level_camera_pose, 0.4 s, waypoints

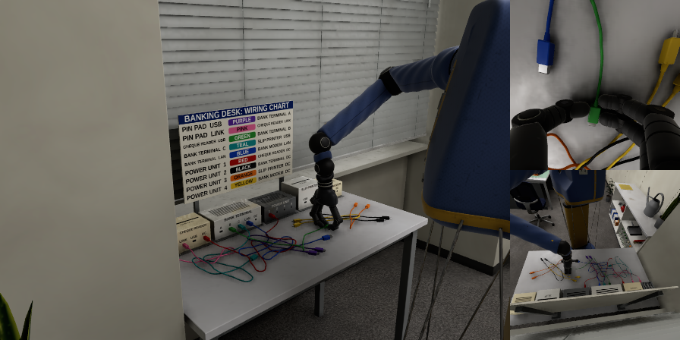R 286 719 1524, 7 100 -1, -58 4 81, 13, tips 0 -20 159, 15 14 159, -15 18 160. Camera 721, -1 29 96, 100 2 0
R572680631507600499442504581013t500500500i500500500m500500500

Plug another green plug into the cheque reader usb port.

R572680631508600499442505581011t500504498i500498500m500499499
